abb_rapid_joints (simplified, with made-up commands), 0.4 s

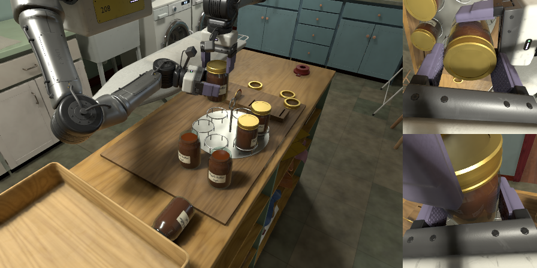R joints 45 26 -92 120 -36 -69 -95, 440 30 232, 90 42 -15, 43 -90 0, 71. L joints 81 23 -87 110 82 -92 3, 441 31 299, 0 1 -100, -99 -10 0, 69. Torso joints 600. Base. Camera 837 -653 658, -43 65 -62, 83 56 0
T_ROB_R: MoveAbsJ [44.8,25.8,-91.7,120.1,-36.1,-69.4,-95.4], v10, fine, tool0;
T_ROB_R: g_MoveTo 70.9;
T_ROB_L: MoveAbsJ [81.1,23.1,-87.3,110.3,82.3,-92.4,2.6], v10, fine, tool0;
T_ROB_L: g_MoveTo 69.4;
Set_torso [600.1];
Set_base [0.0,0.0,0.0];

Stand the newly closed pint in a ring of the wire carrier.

T_ROB_R: MoveAbsJ [44.8,25.8,-91.6,120.2,-36.0,-69.8,-95.6], v10, fine, tool0;
T_ROB_R: g_MoveTo 58.9;
T_ROB_L: MoveAbsJ [81.4,23.1,-87.6,110.3,82.3,-92.1,-7.1], v10, fine, tool0;
T_ROB_L: g_MoveTo 56.3;
